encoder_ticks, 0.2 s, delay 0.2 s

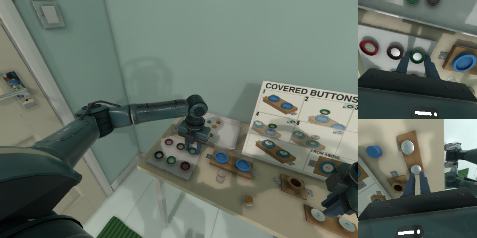R joints 80 53 -86 108 83 -88 144, 439 -228 68, 0 0 -100, -100 -1 0, 13. L joints 68 38 -75 92 72 -91 51, 494 183 23, 1 0 -100, 0 -100 0, 37. Torso joints 326. Base. Camera 106 41 488, 70 37 -60, 47 -88 0
2960,2647,1070,3277,2995,1048,3692,13,2819,2480,1196,3089,2872,1011,2632,37,326,0,0,2048

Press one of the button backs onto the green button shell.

2953,2643,1066,3270,2988,1055,3622,13,2837,2479,1208,3099,2886,986,2639,34,326,0,0,2048
